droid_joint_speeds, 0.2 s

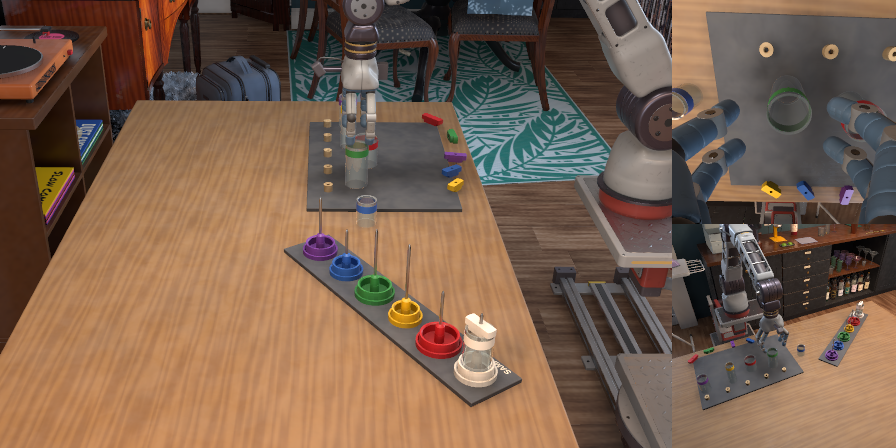R joints -3 28 90 0 62 89, 890 25 130, 1 -1 -100, 7 -100 1, 69, tips 18 -43 147, 18 42 147, -18 42 147, -18 -42 146. Torso joints 344. Base. Camera 943 1577 772, -1 -88 -48, -100 0 1

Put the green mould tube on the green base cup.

[0.02, 0.02, 0.08, 0.00, -0.10, -0.02, 0.45, 0.000, 0.000, 0.000, 0.000, 0.000, 0.000, 0.000, 0.000, 0.000, 0.000, 0.000, 0.000, 0.000, 0.000, 0.000, 0.00]
